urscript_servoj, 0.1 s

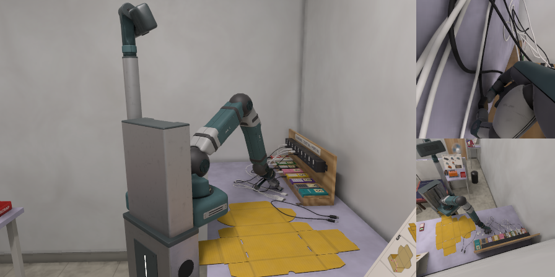R joints -5 51 107 -33 -59, 691 31 2, 52 -47 -71, 67 74 0, 5, tips 17 32 106, 18 60 107, 7 43 69. Torso joints 590. Base. Camera -574 -739 580, 68 71 -20, 72 -70 -3
servoj([-0.0818, 0.8960, 1.8593, -0.5781, -1.0272])
rq_move(243)
set_thumb([0.017, 0.032, 0.106])
set_index([0.018, 0.060, 0.107])
set_middle([0.007, 0.043, 0.069])
set_torso([0.590])
set_base([0.000, 0.000, 0.0000])

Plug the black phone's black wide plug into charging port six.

servoj([-0.0823, 0.8558, 1.8744, -0.5539, -1.0272])
rq_move(255)
set_thumb([0.019, 0.042, 0.102])
set_index([0.019, 0.052, 0.104])
set_middle([0.007, 0.043, 0.066])
set_base([0.000, 0.000, -0.0004])
